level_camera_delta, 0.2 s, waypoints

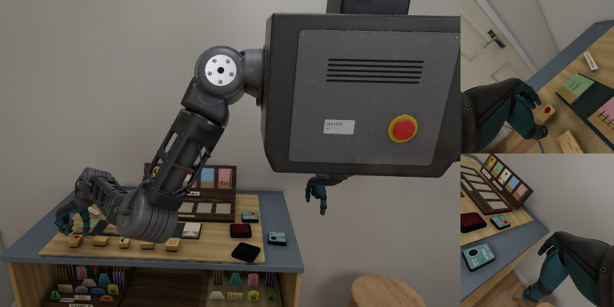R 307 529 1003, 0 100 -1, -30 1 95, 53, tips 15 0 124, 15 93 125, 6 44 74, -10 40 66. L -484 586 900, 1 100 1, 98 -1 -20, 45, tips 15 -17 124, 24 -77 126, 6 -77 125, -10 -40 66. Base. Camera 652, 1 33 95, 100 -2 0

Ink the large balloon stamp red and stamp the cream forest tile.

R500500500500500500501t500500500i500500500m500501500r500500500 L493501499499485500501t500500500i500499500r500500499 B500500500
